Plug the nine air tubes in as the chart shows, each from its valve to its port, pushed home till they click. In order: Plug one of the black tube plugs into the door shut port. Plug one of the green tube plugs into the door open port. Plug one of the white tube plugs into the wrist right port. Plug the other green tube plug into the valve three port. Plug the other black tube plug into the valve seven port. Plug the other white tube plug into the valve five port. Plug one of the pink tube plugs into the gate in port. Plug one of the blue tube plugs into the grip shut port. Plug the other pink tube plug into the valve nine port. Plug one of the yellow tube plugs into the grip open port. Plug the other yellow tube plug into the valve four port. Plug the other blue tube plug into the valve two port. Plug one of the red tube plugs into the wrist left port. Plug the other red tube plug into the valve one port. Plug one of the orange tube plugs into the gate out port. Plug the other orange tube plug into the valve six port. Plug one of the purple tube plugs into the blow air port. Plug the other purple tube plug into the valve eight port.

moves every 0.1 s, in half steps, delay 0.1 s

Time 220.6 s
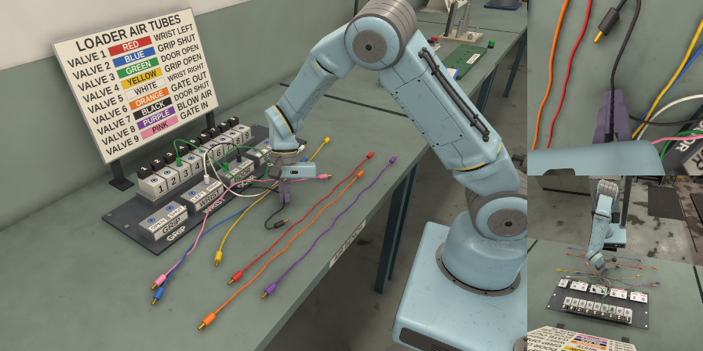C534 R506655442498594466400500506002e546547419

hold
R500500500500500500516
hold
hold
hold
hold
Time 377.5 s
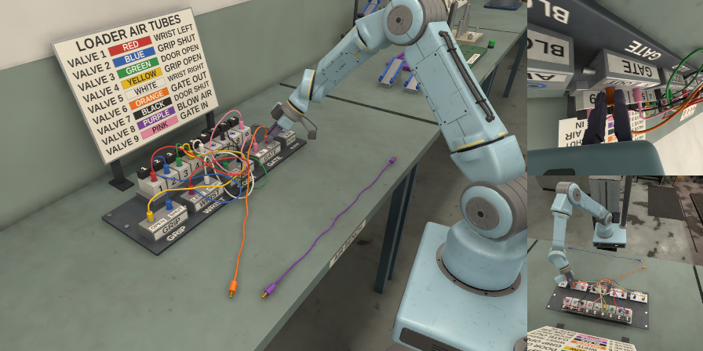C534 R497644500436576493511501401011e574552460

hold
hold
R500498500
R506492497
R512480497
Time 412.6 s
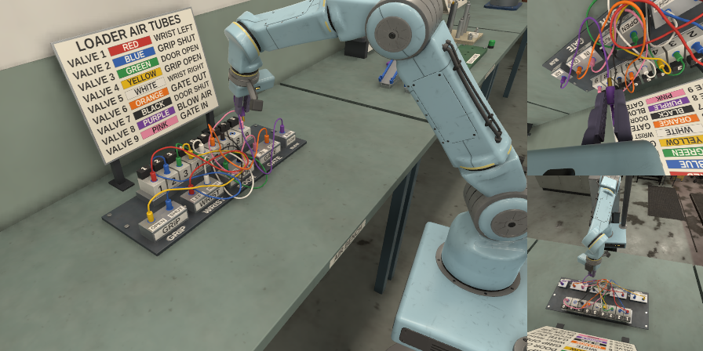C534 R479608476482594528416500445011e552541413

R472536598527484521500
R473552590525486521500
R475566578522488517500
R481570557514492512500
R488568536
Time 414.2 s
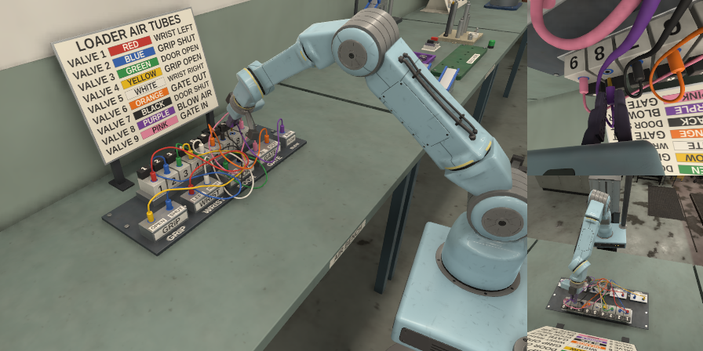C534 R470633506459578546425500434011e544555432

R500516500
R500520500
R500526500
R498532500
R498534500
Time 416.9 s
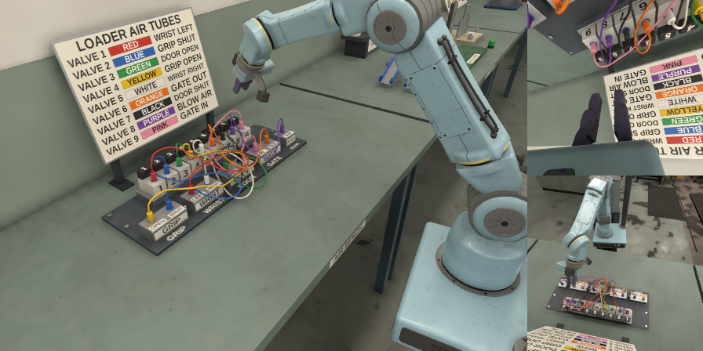C534 R479602497463583542425500434019e557540422

R577480436480500482540
R579486436480500482540
R570492443482500486539
R559496453487500490500
R542498465491500491500
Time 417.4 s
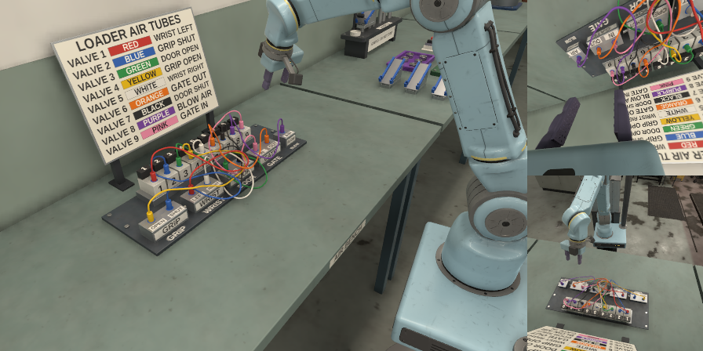C534 R499595481476593526425499434060e572531414

R527498477
R514502486
R507500495
hold
hold
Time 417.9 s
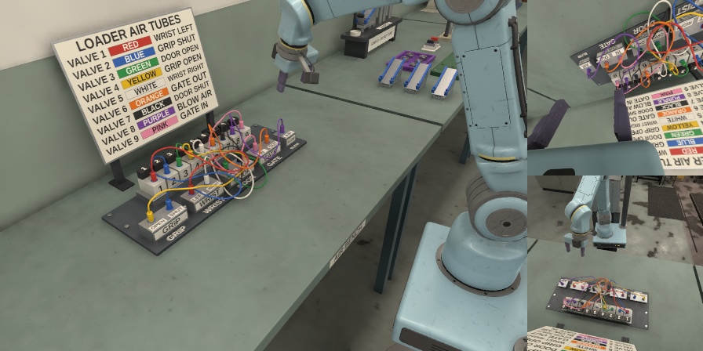C534 R506595475480595523425499434072e578528411

hold
hold
hold
hold
hold
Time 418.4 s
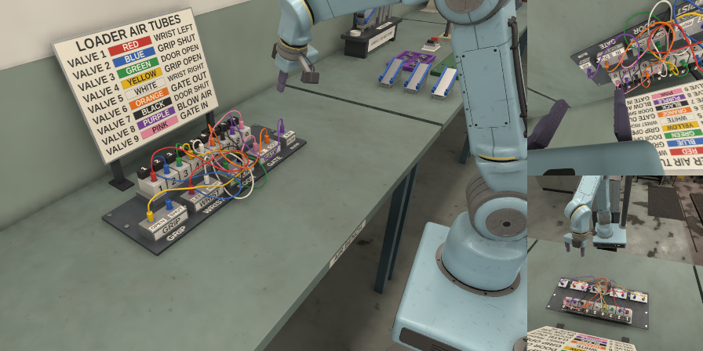C534 R506595475480595523425500434072e578528412

hold
hold
hold
hold
hold
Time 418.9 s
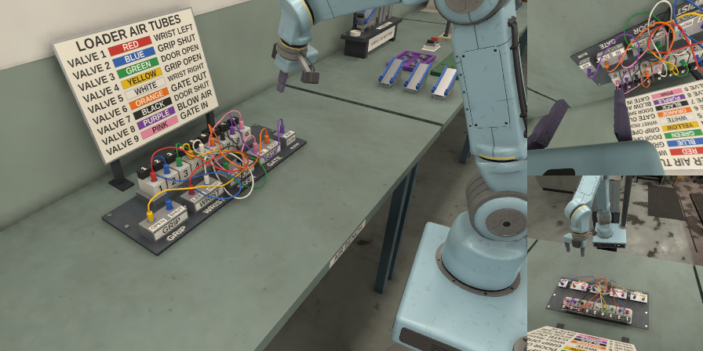C534 R506595475480595523425500434072e578528412

done
